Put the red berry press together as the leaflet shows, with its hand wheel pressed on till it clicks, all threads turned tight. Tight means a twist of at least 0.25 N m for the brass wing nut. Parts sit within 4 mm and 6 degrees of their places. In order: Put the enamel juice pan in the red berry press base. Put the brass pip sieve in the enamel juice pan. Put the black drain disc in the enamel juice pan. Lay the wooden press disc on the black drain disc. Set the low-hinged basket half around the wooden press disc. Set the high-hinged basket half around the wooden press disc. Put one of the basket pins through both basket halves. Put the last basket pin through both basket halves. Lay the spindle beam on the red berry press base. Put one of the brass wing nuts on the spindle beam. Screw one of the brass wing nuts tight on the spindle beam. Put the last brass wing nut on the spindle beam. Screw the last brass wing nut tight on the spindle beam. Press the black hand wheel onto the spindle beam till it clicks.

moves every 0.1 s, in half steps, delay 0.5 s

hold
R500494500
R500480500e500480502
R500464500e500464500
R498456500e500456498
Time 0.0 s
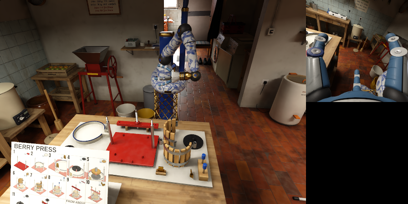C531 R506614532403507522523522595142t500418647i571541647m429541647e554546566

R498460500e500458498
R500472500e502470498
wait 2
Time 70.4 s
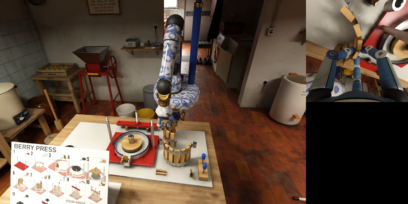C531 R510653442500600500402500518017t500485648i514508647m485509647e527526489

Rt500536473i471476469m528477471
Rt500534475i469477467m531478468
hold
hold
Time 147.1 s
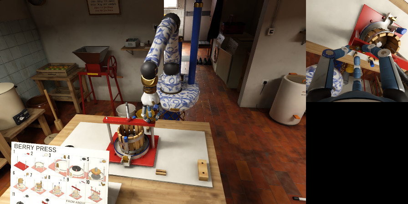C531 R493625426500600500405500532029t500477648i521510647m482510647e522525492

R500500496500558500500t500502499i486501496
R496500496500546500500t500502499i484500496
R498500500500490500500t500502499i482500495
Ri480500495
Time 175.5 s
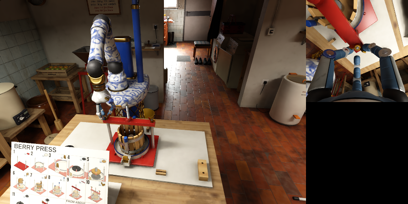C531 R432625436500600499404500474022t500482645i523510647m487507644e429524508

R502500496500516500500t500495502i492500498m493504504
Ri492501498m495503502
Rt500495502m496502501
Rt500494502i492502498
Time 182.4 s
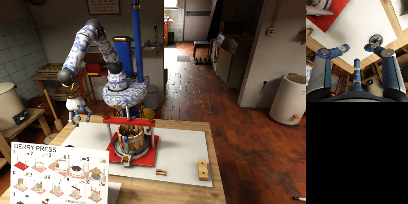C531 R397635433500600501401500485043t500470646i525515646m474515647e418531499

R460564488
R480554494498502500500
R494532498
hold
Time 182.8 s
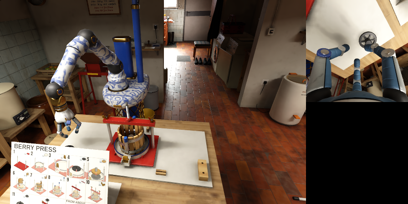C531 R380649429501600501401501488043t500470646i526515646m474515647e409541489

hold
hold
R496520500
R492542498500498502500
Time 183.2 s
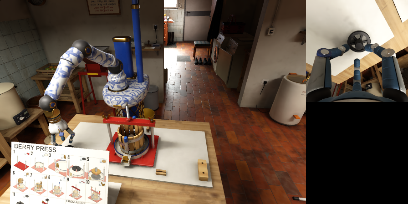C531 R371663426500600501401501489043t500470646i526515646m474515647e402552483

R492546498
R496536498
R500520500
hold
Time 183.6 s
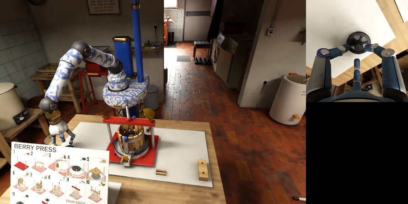C531 R371665426500600501401500489043t500470646i526515646m474515647e402553482

hold
hold
hold
Rt500502500i498499500m503498500
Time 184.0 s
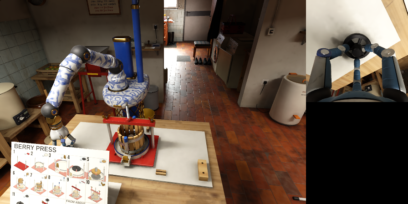C531 R370673426500600501401500488043t500470646i526515646m474515647e401558480

Rt500504500i496497500m505497500
Rt500504500
Rt500504500i496497500m505497500
Rt500504500i496498500m505497500
Rt500504500i496498500m505497500
Rt500504500i496498500m505497500
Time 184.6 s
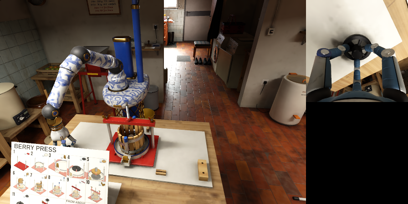C531 R370674426499600501401500488043t500470646i525515646m475515647e401559479

Rt500504500i496498500m505497500
Rt500504500i496498500m501500500
Rt500506498i492495497m509495496
Rt500519490i476486484m525485483
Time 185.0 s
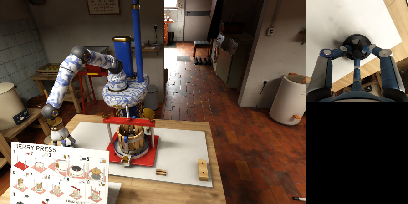C531 R370674426499600501401500488031t500476646i521512646m480511647e401559479

Rt500529481i464479469m537478467
Rt500524486i469483477m531482476
hold
Ri470483479
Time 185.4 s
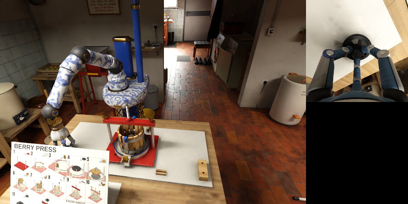C531 R370674426499600501401500488024t500479647i518510647m483510648e401559479

hold
hold
R506470502500498500500
R514440502500496500500
R532418500500488500500t500524486i468482476m532481475
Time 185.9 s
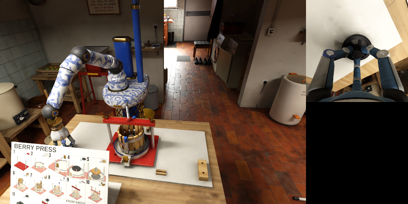C531 R370674426499600501401500488020t500481646i516509646m485509646e401559479

R550410500500482500500
R564408500500476500500t500527483i465480472m535480470
R570410500500474498500t500530480i462479467m538478465
R572414500502472498500t500532479i461478465m539477463
R574416500502470500500t500531479e530456538
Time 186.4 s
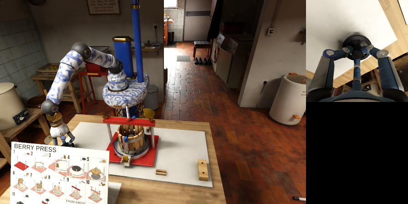C531 R372666426499600500401499486020t500481646i516509646m485509646e402554481

R576416500502470500500
R576416500500470500500
R578418500500468498500
R578420500502468498500
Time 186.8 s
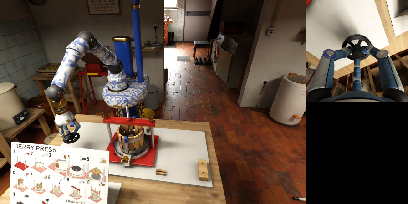C531 R385647426500600499405499469020t500482645i516510646m486509646e410542489

R578420500502468500500
R580422502500468500500
R584426504500468500500
R586430506502470500500
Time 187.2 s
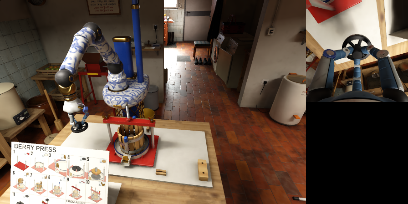C531 R401629426499600499414499449020t500482645i516510646m486509646e417533497

R588432504502472498500
R592436506500474498500
R590444506500476500500
R588454506500480500500
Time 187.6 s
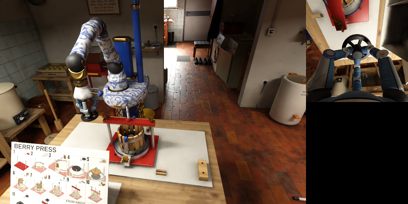C531 R418613426499600499429499430020t500482645i516510646m486509646e423527504

R576470504502486498500
R562484504
R534494502500498500500
hold
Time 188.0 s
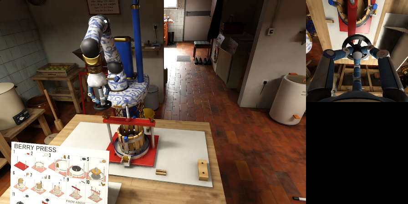C531 R437599428499600499445499417020t500482645i516510646m486509646e428525508

R500500500
hold
R504500500
R518500500
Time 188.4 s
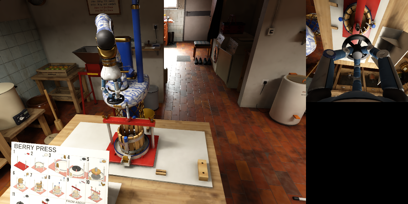C531 R452593428500600500452500412020t500482645i516510646m486509646e433525507

R536502500
R546504500
R544506500
R530510500
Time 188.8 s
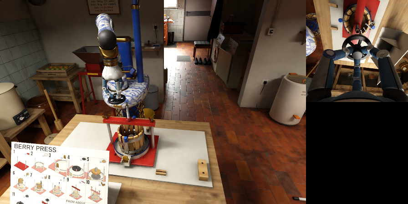C531 R452593428499600500452500412020t500482645i516510646m486509646e433525507

R516516500
Rt500530480i461478464
Rt500528482i462479467m537478466
R500498500t500523486i468482475m532481474
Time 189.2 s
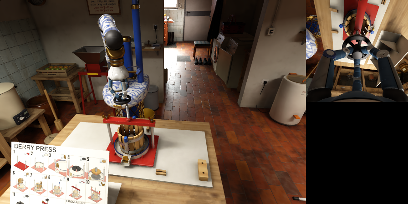C531 R460594428499600500452499412020t500482645i516510646m486509646e435526506

Rt500521488i470484478m530482477
R500500500
R500504500
R500508500
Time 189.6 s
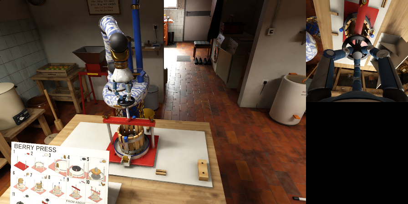C531 R463596428499600500452500412020t500482645i516510646m485509646e437526505

R500512500
R498512500
R498510502
R500510502
R500510500
R500512500
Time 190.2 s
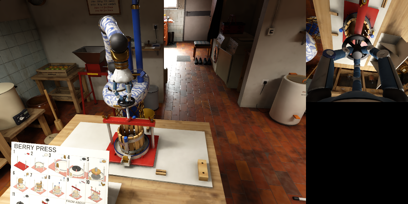C531 R463597428499600500452500412020t500481645i516510646m485509646e437527505

R500512500
R500498500t500525485i466482473m534481472
R500498500t500527484i465481471m535480470
hold
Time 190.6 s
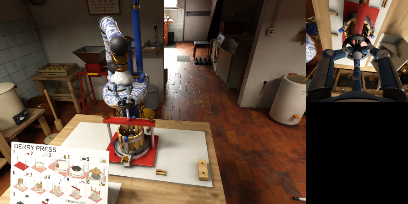C531 R463600428499600500452500412020t500481645i516510646m485509646e437527505

hold
hold
hold
R500500500t500523487i468483476m532482475
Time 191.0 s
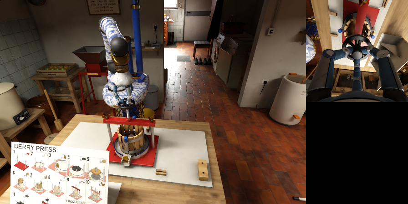C531 R463600428499600500452499412020t500481645i516510646m485508646e437527505

R500506500t500522488i470484478m531483477
R500512500
R498516500t500524487i468483476m532482475
R498522500t500527484i465481471m535480470
R500526500t500530480i463478467m538478465
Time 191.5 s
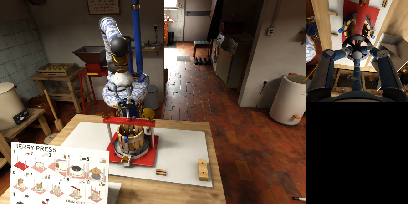C531 R463600428499600500452499412020t500482645i516510646m485508646e437527505

R500528500t500531479i462478466m539477464
hold
hold
R498510500
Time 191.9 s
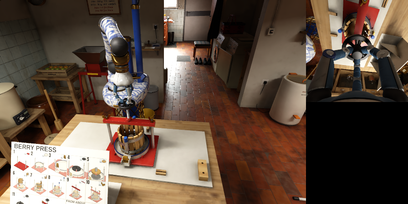C531 R463601428500600499452499412020t500482645i516510645m485509646e437527505

R498498500
R498496500
hold
hold
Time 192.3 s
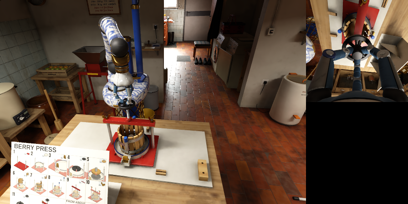C531 R463601428500600499452499412019t500482644i516510645m486509645e437527505

R500496500
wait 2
Rt500517491i478487486m523487485
Rt500501500i499500500m501500500
Rt500499500i501500500m499500500
Rt500499500i501501500m499501500
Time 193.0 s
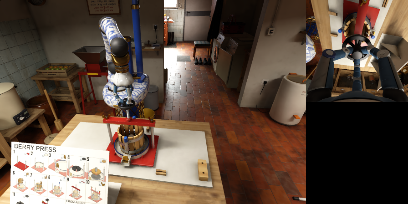C531 R463601428499600500452499412020t500482645i516509645m486508646e437527505

Rt500499499i501501499m499500499
Rt500498499i501501499m499501499
Rt500490500i507504500m490506500
Rt500490501i507504501
Rt500493502
Rt500498501
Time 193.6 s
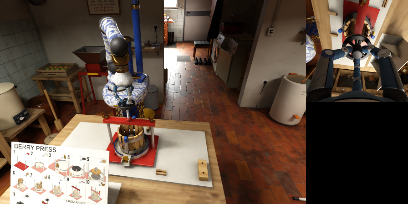C531 R463601428499600500452499412026t500479645i519511646m483510646e437527505

Ri502501500
hold
hold
R498470502t500494500i505503500m495503500
R492442504498502502500t500489500i510506500m490506500
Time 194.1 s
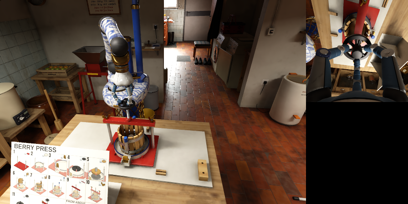C531 R463600428499600500452500412043t500469646i525514646m474515646e437527505

R466436512490512504500t500484500i514508500m486508500
R436452522480524508500t500482500i516509500m484509500
R412474532472534510500t500483500i516509500m485509500
R400492538468538510500
R396506538464540508500
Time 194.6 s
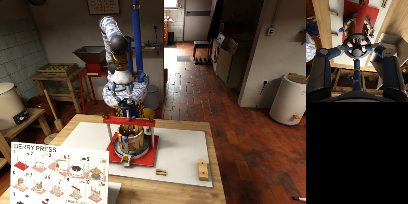C531 R463596428499600500452499412051t500466646i529517646m471517647e437527505

R396510538462542506500
R396510538460542504500
R396510538458540502500
R396512536458540498500
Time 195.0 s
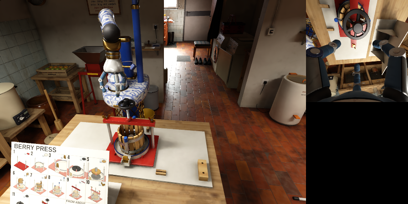C531 R448588433492599485437483424091t500445647i546527647m454527647e434520518

R396514536458538496500
R396516536458532496500
R398514536460528494500
R402514536466524494500
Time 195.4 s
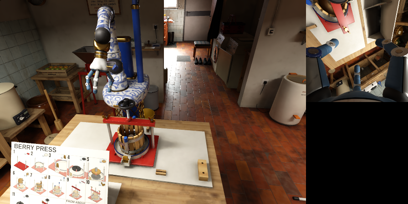C531 R426590440481590461419464454099t500442647i550529646m450529647e430515540

R408512532472520494500
R422510526480514496500
R440506520488508498500
R464504512494504500500
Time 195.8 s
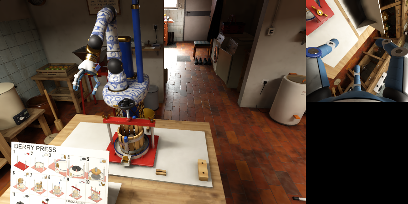C531 R403593447472576441410458489099t500442647i550529646m450529647e430515557

hold
hold
hold
hold
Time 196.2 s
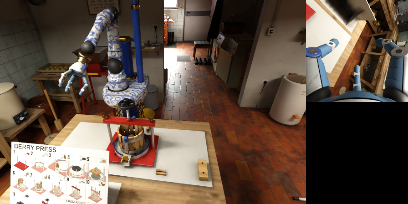C531 R386595453467566432408462508099t500442647i550529646m450529647e432515562

hold
hold
hold
hold
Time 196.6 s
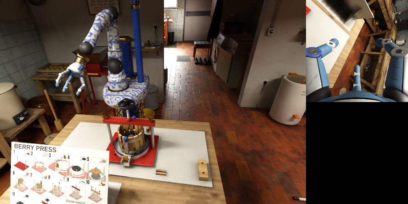C531 R383596454466564431408462510099t500442647i550529646m450529647e432515562

hold
hold
hold
hold
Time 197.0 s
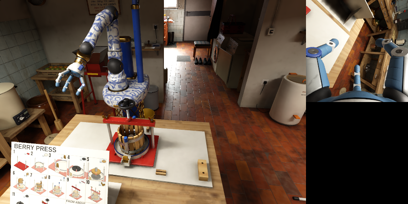C531 R383596454466564431408462510099t500442647i550529646m450529647e432515562

hold
hold
hold
hold
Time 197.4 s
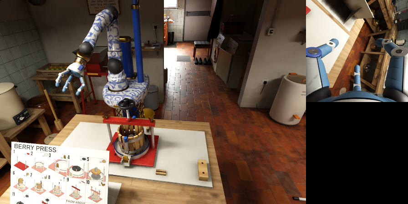C531 R383596454466564431408462510099t500442647i550529646m450529647e432515562

done
